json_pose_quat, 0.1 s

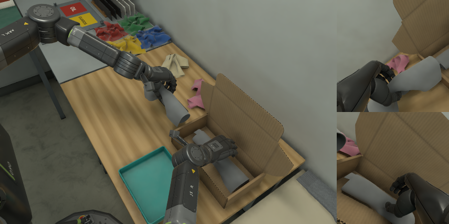R 629 -147 64, 35 4 -94, 94 4 35, 31, tips 15 25 124, 21 71 125, 4 71 125, -12 70 122, -27 72 110. L 584 134 146, 14 0 -99, -99 1 -14, 33, tips 16 -20 125, 21 -69 126, 4 -68 126, -13 -65 121, -28 -62 109. Base. Camera 218 -460 841, 35 55 -76, 84 -54 0
{"right": {"position": [0.629, -0.147, 0.064], "rotation": [0.115, 0.678, 0.713, 0.137], "gripper": 0.031, "thumb": [0.015, 0.025, 0.124], "index": [0.021, 0.071, 0.125], "middle": [0.004, 0.071, 0.125], "ring": [-0.012, 0.070, 0.122], "little": [-0.027, 0.072, 0.110]}, "left": {"position": [0.584, 0.134, 0.146], "rotation": [0.048, -0.702, 0.709, -0.050], "gripper": 0.033, "thumb": [0.016, -0.020, 0.125], "index": [0.021, -0.069, 0.126], "middle": [0.004, -0.068, 0.126], "ring": [-0.013, -0.065, 0.121], "little": [-0.028, -0.062, 0.109]}, "base": [0.000, 0.000, 0.000]}

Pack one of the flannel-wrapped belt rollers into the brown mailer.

{"right": {"position": [0.628, -0.147, 0.064], "rotation": [0.120, 0.679, 0.712, 0.135], "gripper": 0.024, "thumb": [0.015, 0.028, 0.124], "index": [0.021, 0.066, 0.125], "middle": [0.004, 0.067, 0.125], "ring": [-0.012, 0.065, 0.122], "little": [-0.027, 0.067, 0.109]}, "left": {"position": [0.584, 0.133, 0.147], "gripper": 0.019, "thumb": [0.017, -0.043, 0.119], "index": [0.020, -0.056, 0.123], "middle": [0.005, -0.060, 0.124], "ring": [-0.012, -0.062, 0.121], "little": [-0.028, -0.063, 0.109]}}
